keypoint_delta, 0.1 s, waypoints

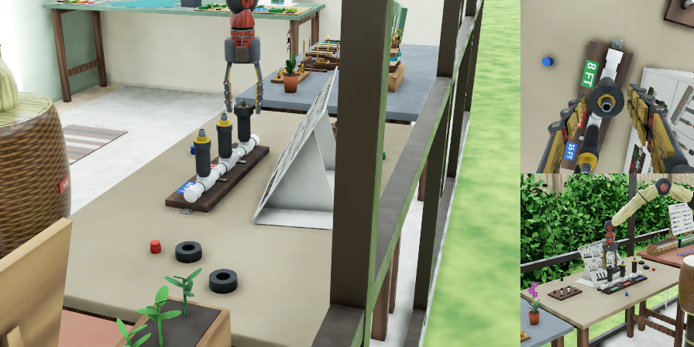R -48 473 1623, 0 100 0, 100 0 -3, 63. Base. Camera 633, 0 38 92, 100 1 0

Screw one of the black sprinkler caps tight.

R499499500520501444482501555 B500500500
